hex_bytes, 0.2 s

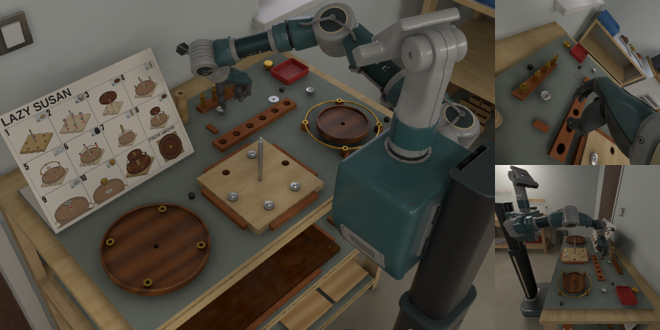R -46 957 1221, 0 100 -1, 68 1 73, 42, tips 15 18 124, 24 75 126, 6 75 126, -10 40 66, -21 39 60. Base. Camera 1066, 0 70 71, 100 0 0

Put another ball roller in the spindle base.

9E188B8708087FF697920800800800800800800800800800800800800800800800800800800
